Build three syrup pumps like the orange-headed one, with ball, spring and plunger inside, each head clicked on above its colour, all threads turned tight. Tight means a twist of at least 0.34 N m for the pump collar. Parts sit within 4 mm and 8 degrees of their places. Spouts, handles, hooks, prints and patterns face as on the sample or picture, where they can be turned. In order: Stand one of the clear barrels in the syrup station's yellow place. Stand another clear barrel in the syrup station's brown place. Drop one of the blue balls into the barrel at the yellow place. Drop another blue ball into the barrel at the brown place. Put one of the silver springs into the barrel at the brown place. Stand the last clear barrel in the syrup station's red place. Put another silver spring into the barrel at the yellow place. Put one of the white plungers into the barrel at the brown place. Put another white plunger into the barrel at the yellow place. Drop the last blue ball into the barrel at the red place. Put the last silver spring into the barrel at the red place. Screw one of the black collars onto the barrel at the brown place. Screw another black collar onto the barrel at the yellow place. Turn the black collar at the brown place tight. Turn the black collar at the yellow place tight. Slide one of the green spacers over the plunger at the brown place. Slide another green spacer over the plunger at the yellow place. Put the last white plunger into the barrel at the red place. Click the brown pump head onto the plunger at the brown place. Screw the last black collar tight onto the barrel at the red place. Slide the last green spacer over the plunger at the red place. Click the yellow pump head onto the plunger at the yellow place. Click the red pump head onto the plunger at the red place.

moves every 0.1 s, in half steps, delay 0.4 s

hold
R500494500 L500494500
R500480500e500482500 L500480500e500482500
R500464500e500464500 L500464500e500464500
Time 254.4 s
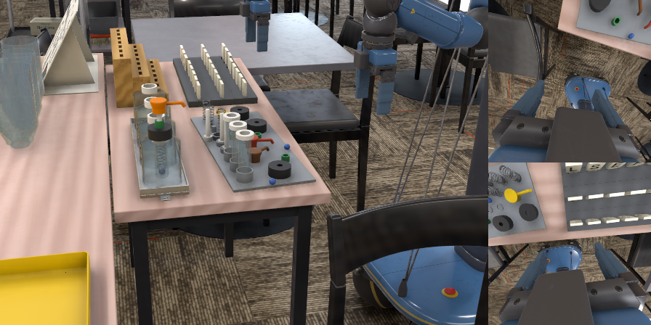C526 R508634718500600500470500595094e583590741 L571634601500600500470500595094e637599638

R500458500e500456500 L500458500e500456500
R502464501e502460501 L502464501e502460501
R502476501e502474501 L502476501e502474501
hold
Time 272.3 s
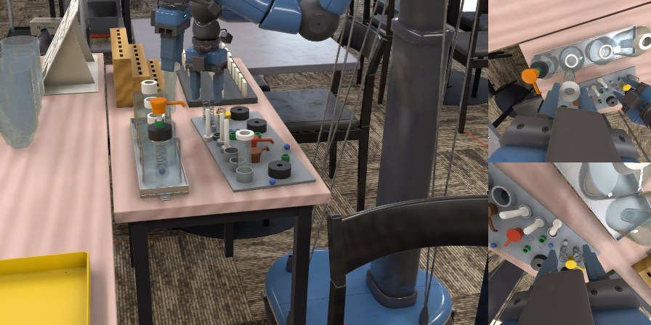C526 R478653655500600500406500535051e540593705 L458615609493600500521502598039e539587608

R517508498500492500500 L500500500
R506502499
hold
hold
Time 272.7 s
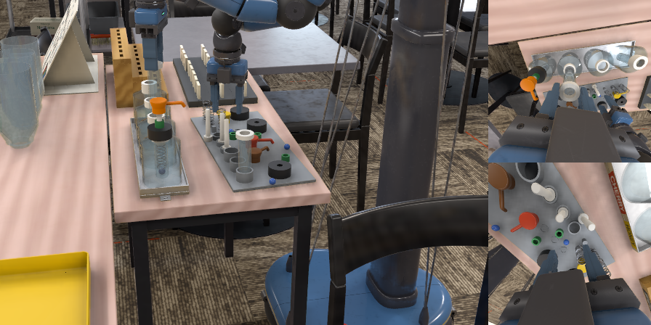C526 R490659654500600500401500516051e547594709 L450616610500600500511500599039e527581609

R500506500500500500482 L500506500
R500514500 L500512500
R500520500 L500512498
R500524500 L500510498
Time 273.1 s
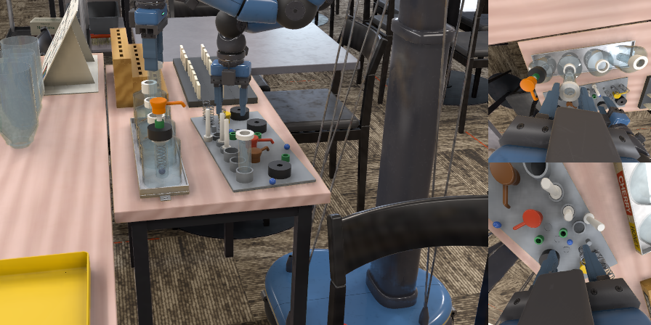C526 R492660654500600500401500513051e548594710 L450616610500600500511500599039e527581609

R500532500 L500510500
R500536500 L502510500
R502532500
R502526500 L500502500
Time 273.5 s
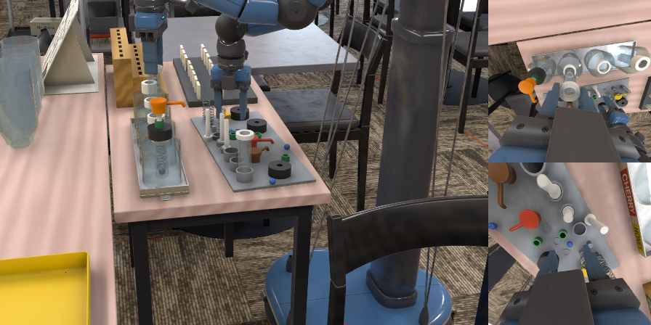C526 R492663654500600500401500513045e548594710 L450618610500600500511500599039e527581609

R500518500
R500512500 L500498500
hold
hold
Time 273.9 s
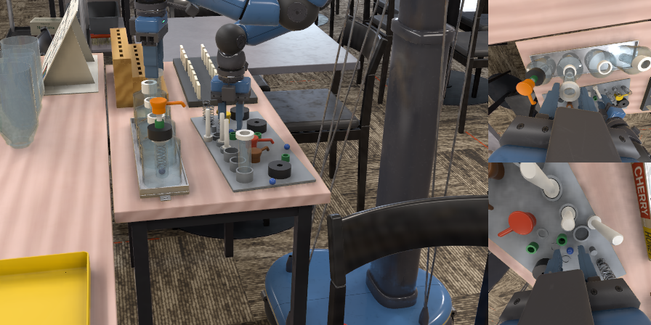C526 R492671654500600500401500513033e547594709 L451620610500600500511500599039e528581609

hold
L500508500
L500520500
L502532500
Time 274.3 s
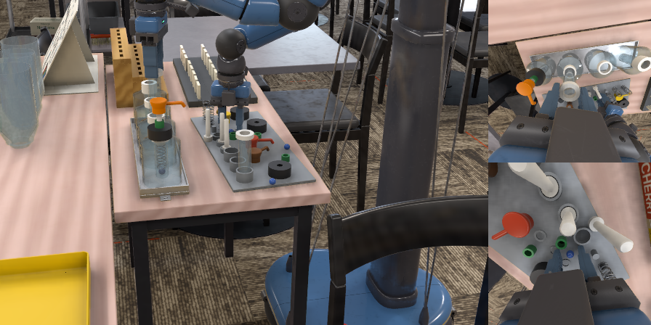C526 R492673654500600500401500513033e546594709 L450620610500600500511500599039e528581609

L500542500
L500556500
L500568500
L502566500
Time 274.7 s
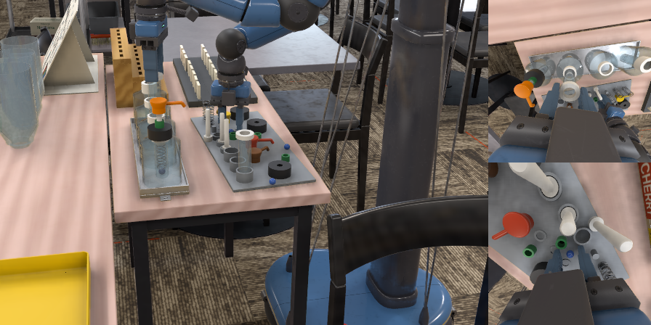C526 R492673654500600500401500513033e546594709 L450623610500600500511500599039e528582609

L502554500
L500536500
L500520500
L500508500
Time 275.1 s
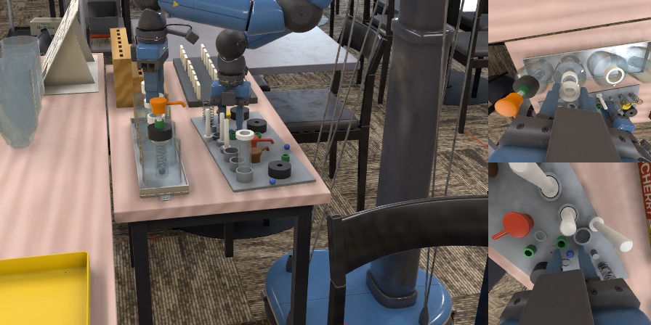C526 R492673654500600500401500513033e546594709 L450636610500600500511500599039e530583609

L500502500
hold
hold
R500500500500500500479 L502498500500500500512
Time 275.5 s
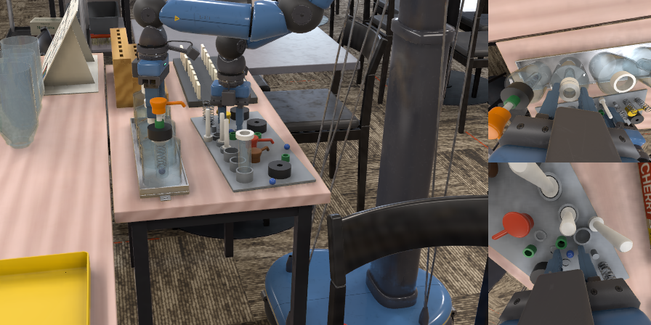C526 R492673654500600500401500513033e546594709 L450644610500600500511500599039e530583609

hold
L500500500
hold
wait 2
R500498500
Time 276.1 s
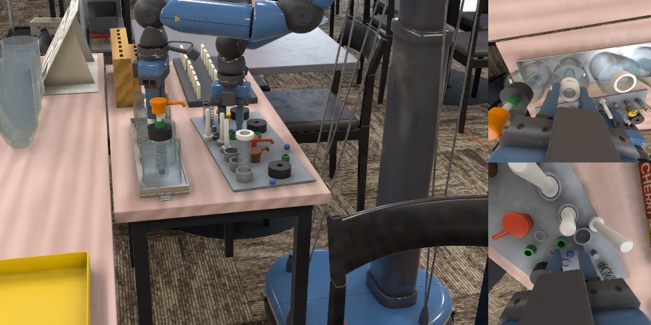C526 R492673654500600500401500513033e546594709 L451644610500600500511500599039e530583609

R500494500
R502486500 L500498500
R502474500 L500494500
R500456500 L502486500
R500436500 L506478501
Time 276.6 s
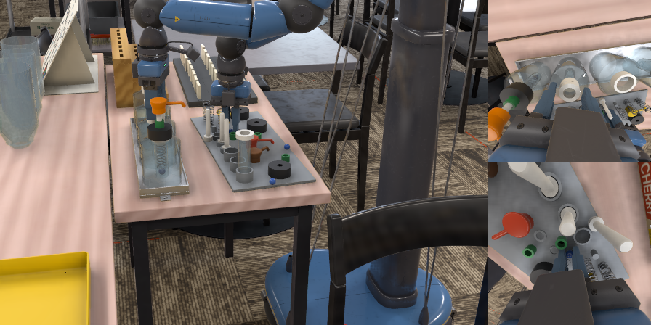C526 R492673654500600500401500513014e546594709 L450644610500600500511500599051e530583609

R498420500 L516478504
R494412501500502500500 L527486508
R487420503500506500500 L544500512
R477436503500510498500 L562510517
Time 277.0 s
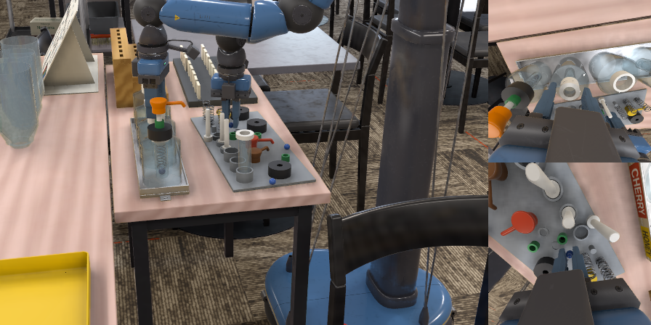C526 R492667654500600500401500513014e547594710 L450642610500600500511500599051e530583609

R462452505500516498500 L579518521
R443466507502522500500 L589524523
R428476510502526500500 L595526524500502500500
R417482511500532500500 L595526526
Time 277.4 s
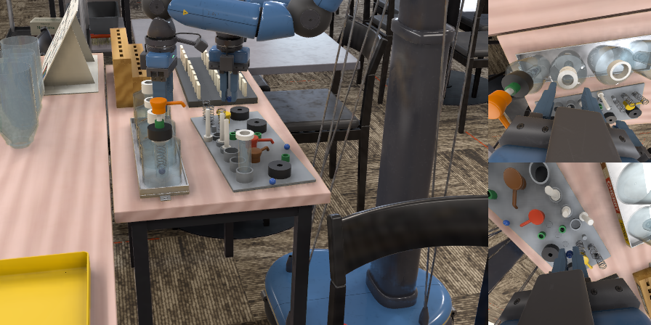C526 R490649654500600499401500515014e548594710 L456640612500600500511500599051e536586609

R411486512500534500500 L595526526
R409486514500534500500 L595526526
R409488514500534502500 L595526524500502498500
R409492512501534502500 L595528524
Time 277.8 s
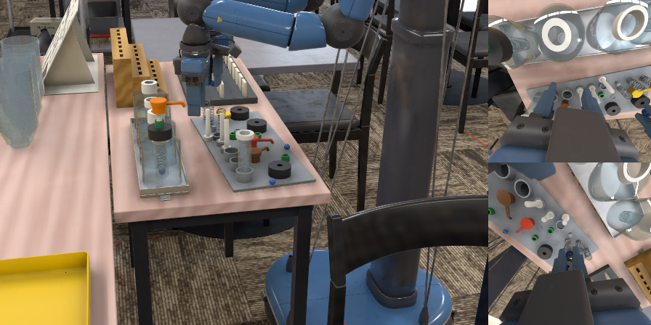C526 R478640656500600500405500531014e540593705 L476644617500600500511500599051e555592610

R417496511502532500500 L595530526
R428498510500528500500 L593530526502502500500
R445502508500522502500 L587528522
R464506506500514502500 L576524520
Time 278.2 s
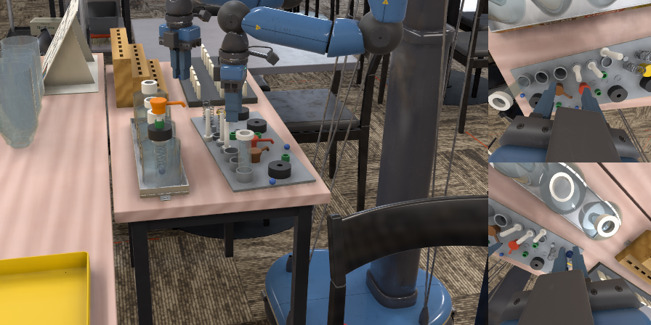C526 R458638658500600499416501555014e526589699 L497650622500600500512500599051e576594608

R481512504500508502500 L556516515
R494520501 L539512509
R500518500 L521506505
R500508500 L508502502
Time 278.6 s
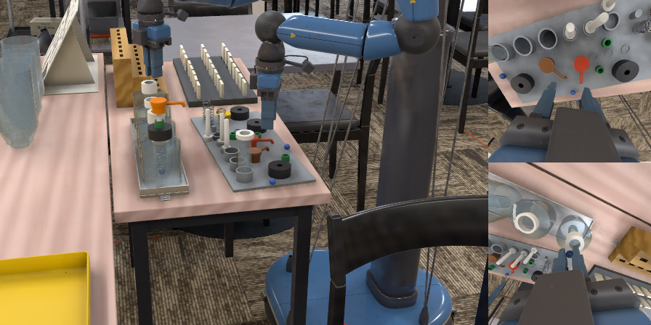C526 R442637661501600500430500572014e513584695 L517657628500600500513500599051e593592602

R500502500
hold
hold
L500506500500500500483
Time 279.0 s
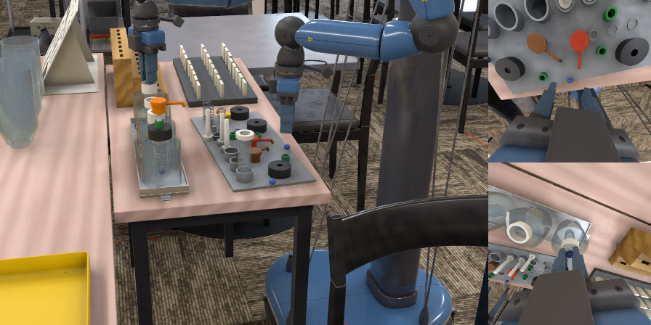C526 R439641661500600500433500574014e512583695 L527660630500600500513500599051e599590597

L500514500
L500522502
L502526500
L500532500
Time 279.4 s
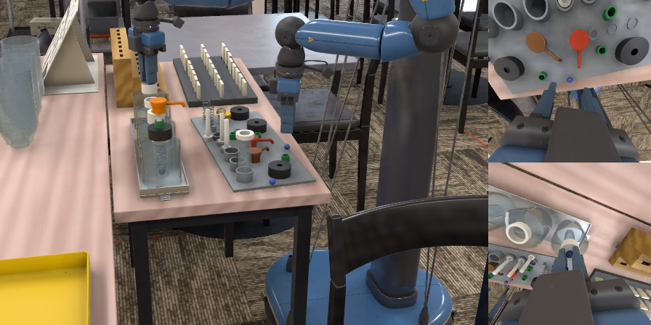C526 R439641661500600500433500574014e512583695 L527660630500600500513500599051e599590597

L500538500
L500534500
L500526500
L500518500
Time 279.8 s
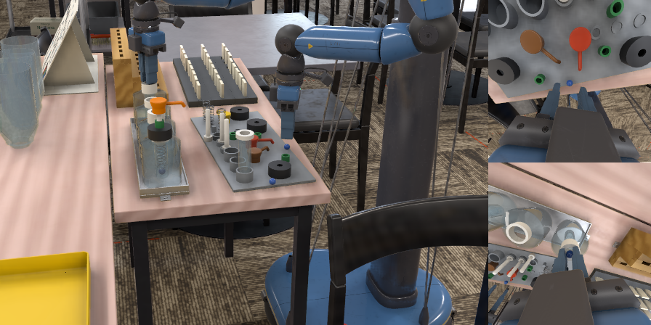C526 R439641661500600500433500574014e512583695 L527665630500600500513500599034e598590597

L502512500
L502506500
hold
hold
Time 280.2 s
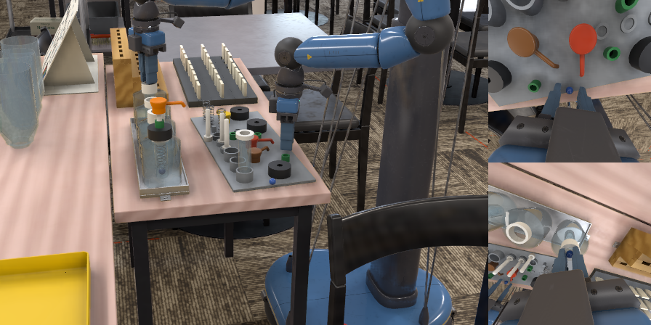C526 R439641661500600500433500574014e512583695 L527672630500600500513500599034e597591598

R500500500500500500526 L500500500500500500478
hold
hold
hold
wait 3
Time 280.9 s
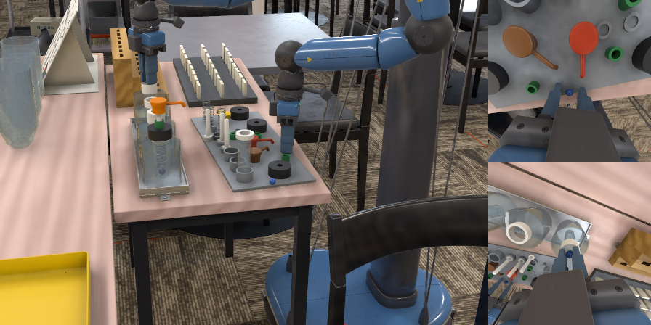C526 R439641661500600500433500574014e512583695 L527674630500600500513500599034e596591598

hold
R500498500 L500498500
R500494500 L500496500
R500490500 L500490500
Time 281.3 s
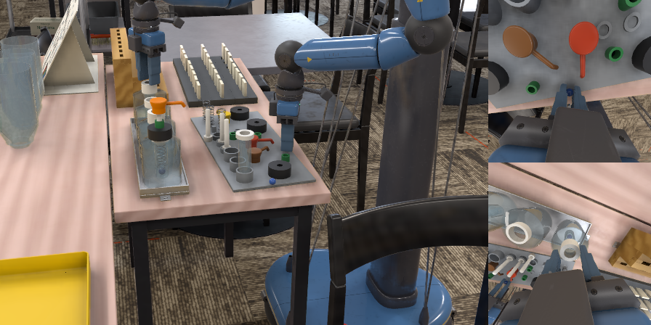C526 R439641661500600500433500574040e512583695 L527674630500600500513500599014e596591598

R502484500500502500500 L498480500
R508482500500504500500 L494466499
R520488501500510500500 L486452497
R531496501500516500500 L475444494
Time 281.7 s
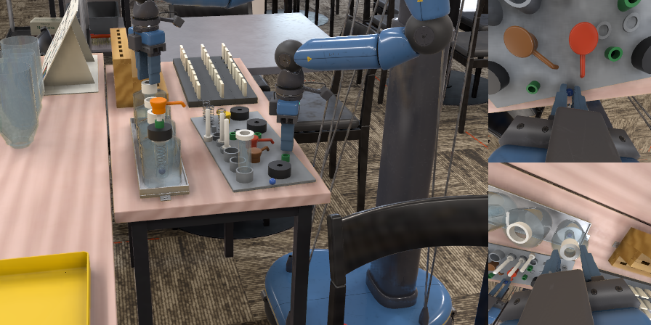C526 R439641661500600500433500574040e512583695 L527673630500600500513500599014e596591598

R545502500500524498500 L456446488
R555508501500530498500 L436452483
R559514502500530500500 L419458479
R559520502500532500500 L407460476498498500500
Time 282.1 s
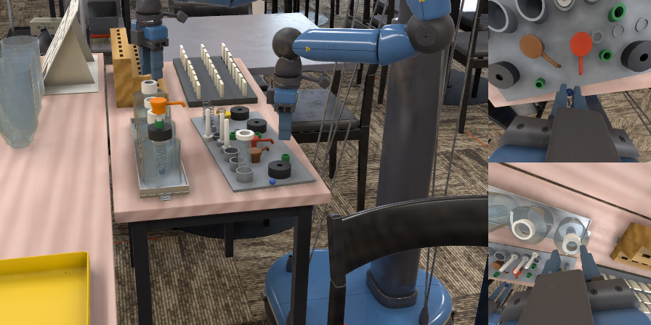C526 R442638661499600500437500578040e514584696 L525664630500600501513499599014e597591598

R559528502500534500500 L405462476
R562532500500534500500 L403462475
R564532500500534500500 L404466473
R566532501500534500500 L404468473500498500500
